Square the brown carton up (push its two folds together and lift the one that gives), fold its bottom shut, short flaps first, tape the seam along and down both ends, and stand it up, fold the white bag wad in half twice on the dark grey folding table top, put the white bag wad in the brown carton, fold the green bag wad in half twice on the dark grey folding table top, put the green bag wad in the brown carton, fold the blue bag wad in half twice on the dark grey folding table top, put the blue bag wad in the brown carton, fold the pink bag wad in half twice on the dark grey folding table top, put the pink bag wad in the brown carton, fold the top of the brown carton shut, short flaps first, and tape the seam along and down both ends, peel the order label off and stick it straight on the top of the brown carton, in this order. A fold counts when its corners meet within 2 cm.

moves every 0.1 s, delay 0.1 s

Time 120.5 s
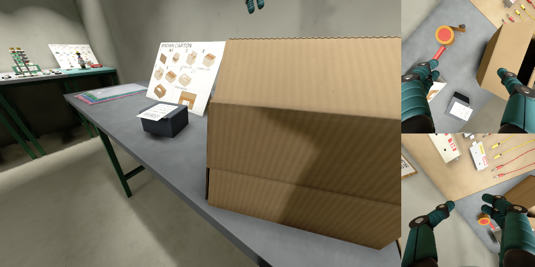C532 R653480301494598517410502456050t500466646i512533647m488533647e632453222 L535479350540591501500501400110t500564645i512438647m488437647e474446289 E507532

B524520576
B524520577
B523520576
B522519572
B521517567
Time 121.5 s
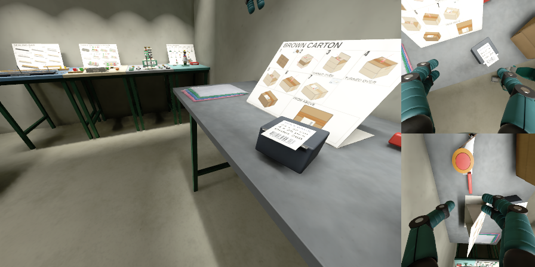C532 R653480301495599516410502456050t500466646i512533647m488533647e631453227 L535479350541591500500500400110t500564645i512438647m488437647e471446289 E507532

L501500499
hold
hold
hold
hold
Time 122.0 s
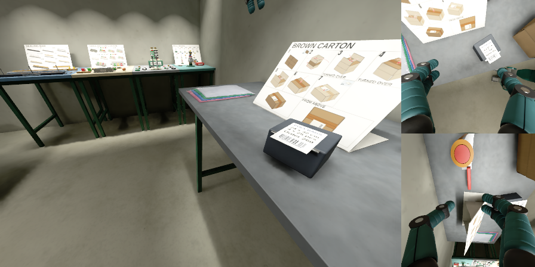C532 R653480301494598517410502456050t500466646i512533647m488533647e631453228 L535479349540591501500501400110t500564645i512438647m488437647e471446290 E507532

hold
hold
hold
R500521500
R500542501
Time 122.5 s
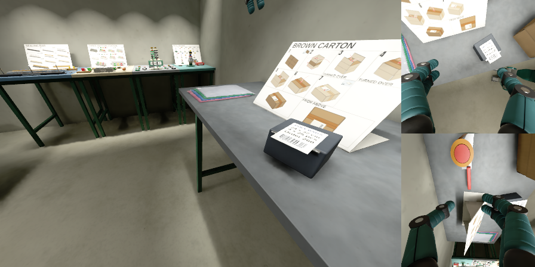C532 R653481301494598517410503456050t500466646i512533647m488533647e631453227 L535479350540591501500501400110t500564645i512438647m488437647e471446290 E507532

R501551501499500501500
R502549500
R501549500
R500549501
R500549501500501501500
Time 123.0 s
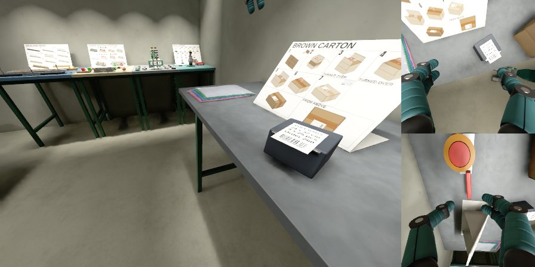C532 R654508301494599516410501456050t500466646i512533647m488533647e634461221 L535479350541591501500501400110t500564645i512438647m488437647e471446290 E507532

R501550501
R501549501e501515499
R501546500
R500528500500500500500
R500509500
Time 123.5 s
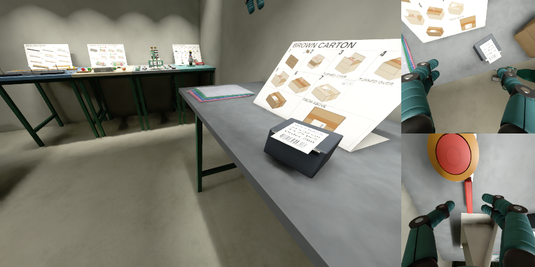C532 R654534301493599515410500457050t500466646i512533647m488533647e634470221 L535479350540591501500501400110t500564645i512438647m488437647e471446290 E507532

hold
hold
hold
hold
R500516500t500505500i500495500m500495500
R500531499i500491500
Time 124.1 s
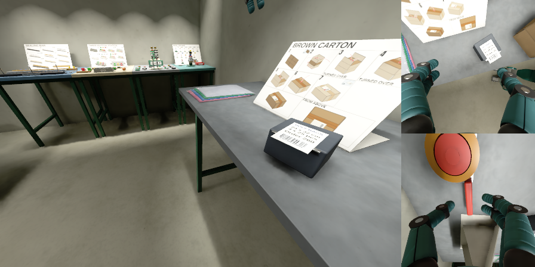C532 R654535301493598516410500457049t500466646i512533647m488532647e634471221 L535479350540591501500501400110t500564645i512438647m488437647e471446290 E507532

R500537499t500505500i500495500m500495500
R500533500t500505500i500495500m500495500
R500525500t500505500i500496500m500495500
R500517500t500504499i500496499m500497499
R500513500t500512497i500490498m500491498
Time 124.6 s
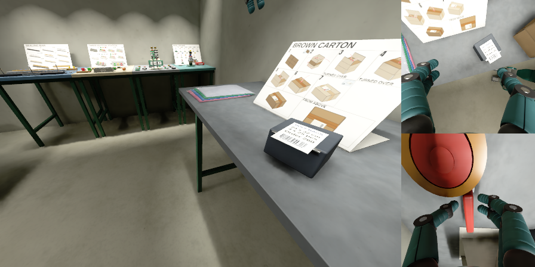C532 R654551301493599516410500457033t500474646i512524647m488525647e633479222 L535479350540591501500501400110t500564645i512438647m488437647e471446290 E507532

R500513500t500504499i500497499m500497499
R500508500t500508498i500494499m500494499
Rt500495502i500504501m500503501
Rt500494502
Rt500496502i500502501m500499501
